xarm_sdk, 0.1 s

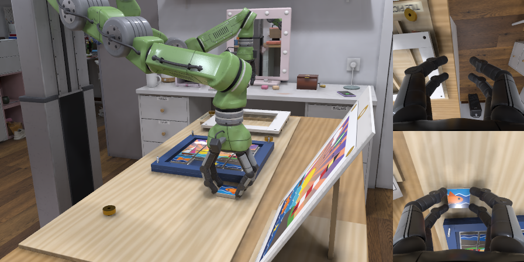R 653 -367 28, 0 0 -100, -100 4 0, 40, tips 18 -28 147, 18 28 147, -18 29 147, -18 -28 146. L 485 425 123, 0 0 -100, 10 100 0, 39, tips 18 27 147, 18 -28 146, -18 -28 146, -18 28 147. Base. Camera 884 -1132 400, -36 89 -29, 93 36 -3
right.set_servo_cartesian([652.9, -367.2, 28.5, 179.8, -0.1, -92.1])
right.set_gripper_position(270)
right.move_thumb(18.4, -27.7, 146.6)
right.move_index(18.4, 28.4, 146.7)
right.move_middle(-18.4, 28.6, 146.8)
right.move_ring(-18.4, -28.3, 146.4)
left.set_servo_cartesian([485.5, 425.3, 123.3, 180.0, 0.0, 174.3])
left.set_gripper_position(261)
left.move_thumb(18.4, 27.2, 146.5)
left.move_index(18.4, -27.6, 146.4)
left.move_middle(-18.4, -27.6, 146.4)
left.move_ring(-18.4, 28.0, 146.6)
base.move(0.0, 0.0, 0.0)

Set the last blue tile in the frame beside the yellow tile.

right.set_servo_cartesian([653.9, -367.5, 28.7, 180.0, -0.2, -92.1])
right.set_gripper_position(253)
right.move_thumb(18.4, -28.7, 146.6)
right.move_index(18.4, 28.4, 145.7)
right.move_middle(-18.4, 27.6, 146.8)
right.move_ring(-18.4, -23.3, 146.4)
left.set_servo_cartesian([485.2, 425.5, 123.7, 180.0, 0.0, 174.3])
left.move_thumb(18.4, 27.8, 146.1)
left.move_index(18.4, -27.7, 146.1)
left.move_middle(-18.4, -27.8, 146.2)
left.move_ring(-18.4, 28.1, 146.5)
base.move(0.0, -0.1, 0.0)
